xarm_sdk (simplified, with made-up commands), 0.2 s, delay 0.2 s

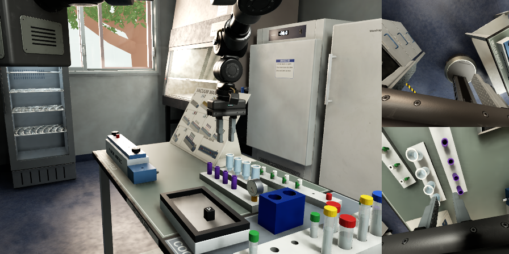R 405 -512 144, 0 0 -100, -61 80 0, 28. L 503 384 452, 0 0 -100, 0 -100 0, 110. Base. Camera -502 -669 362, 94 28 -20, 29 -96 0
right.set_servo_cartesian([404.6, -512.3, 144.2, 179.8, 0.1, -142.7])
right.set_gripper_position(220)
left.set_servo_cartesian([503.0, 384.3, 451.9, 179.9, 0.0, 0.0])
left.set_gripper_position(850)
base.move(0.0, 0.0, 0.0)

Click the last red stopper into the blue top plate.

right.set_servo_cartesian([369.8, -618.4, 144.2, 179.9, 0.0, -141.2])
left.set_servo_cartesian([502.9, 384.1, 452.1, 180.0, 0.0, 0.0])
